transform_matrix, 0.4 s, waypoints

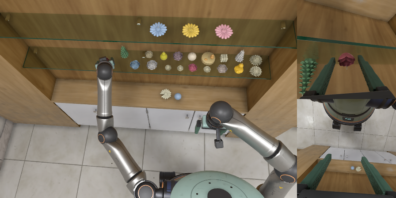R 285 2 524, 0 0 -100, 0 100 0, 80. L 653 493 397, 65 25 -72, -35 94 1, 60. Camera 15 156 1480, 38 9 -92, 8 -99 -6
right matrix: -1.000 0.001 0.000 0.285 0.001 1.000 0.002 0.002 0.000 0.002 -1.000 0.524; gripper: 0.080
left matrix: -0.677 -0.346 0.649 0.653 -0.240 0.938 0.249 0.493 -0.695 0.013 -0.719 0.397; gripper: 0.060

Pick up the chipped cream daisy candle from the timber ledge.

left matrix: -0.679 -0.361 0.640 0.598 -0.256 0.933 0.255 0.471 -0.689 0.009 -0.725 0.445; gripper: 0.080
